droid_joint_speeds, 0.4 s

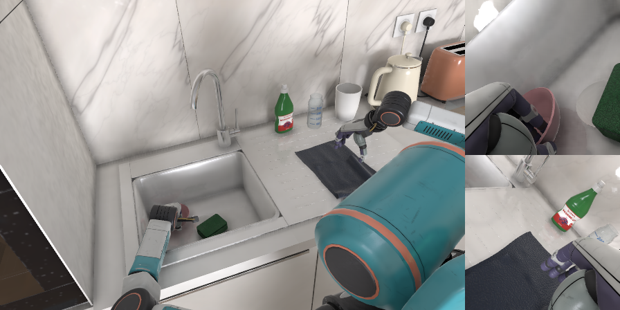R joints 95 63 -78 106 76 -68 30, 574 -252 1004, 0 0 -100, 97 26 0, 80, tips 15 0 122, 21 95 121, 4 95 123, -13 95 119, -28 94 102. L joints 63 48 -63 73 57 -43 17, 689 319 780, 11 -1 -99, -98 16 -11, 2, tips 16 -39 122, 21 -59 122, 5 -52 122, -12 -52 119, -27 -54 107. Torso joints 331. Camera -125 307 1653, 77 -20 -60, -31 -95 -9

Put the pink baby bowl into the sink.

[0.00, 0.00, 0.00, 0.00, 0.00, 0.00, 0.00, 0.14, 0.000, 0.000, 0.000, 0.000, 0.000, 0.000, 0.000, 0.000, 0.000, 0.000, 0.000, 0.000, 0.000, 0.000, 0.000, 0.00, 0.00, 0.00, 0.00, 0.00, 0.00, 0.00, 0.95, 0.001, 0.003, -0.001, 0.000, -0.009, 0.001, 0.000, -0.008, 0.002, 0.000, -0.008, 0.001, 0.001, -0.007, -0.001, 0.000]
